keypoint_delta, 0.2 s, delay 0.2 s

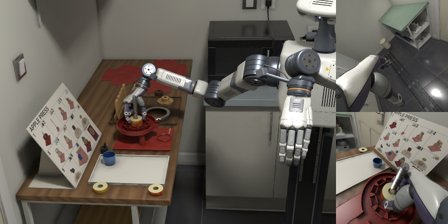R -180 946 1777, 14 92 -38, -91 -3 -40, 34, tips 15 13 124, 15 78 126, 6 45 62, -10 42 56, -22 42 51. L 285 642 1015, 0 100 0, 31 0 95, 96, tips 15 12 123, 21 -106 124, 4 -106 125, -13 -107 122, -28 -104 102. Base. Camera 1059, -2 46 89, 100 4 0

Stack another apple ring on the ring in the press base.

R500500500496499498504499502t500499500i500501500m500500500r500500500l501499501 L500500500 B500500500
